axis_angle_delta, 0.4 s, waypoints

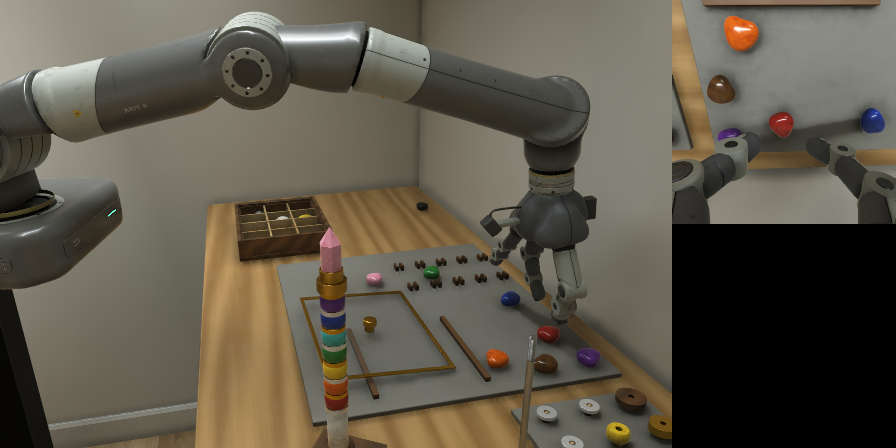R 849 -1 83, 9 4 -99, -15 99 3, 43, tips 0 -34 176, 30 125 157, 0 32 178, -30 124 157. Base. Camera 555 -752 486, -3 94 -35, 100 2 -3

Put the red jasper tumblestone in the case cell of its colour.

position: 0.3 0.0 -5.0; rotation: -0.45 -0.89 -0.05 0.4; gripper: 4.3; thumb: 0.0 0.0 0.0; index: 0.0 0.0 0.0; middle: 0.0 0.0 0.0; ring: 0.0 0.0 0.0
base: 0.0 0.0 0.0
